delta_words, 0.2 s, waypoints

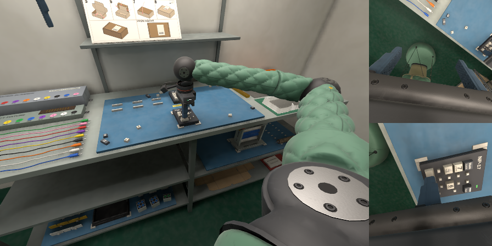R 2 397 590, 0 100 0, -32 0 95, 0. L -351 26 376, 0 100 0, 77 0 64, 110. Base. Camera 462, 0 60 80, 100 0 0

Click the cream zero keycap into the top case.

R down 12 L right 0 B500500500
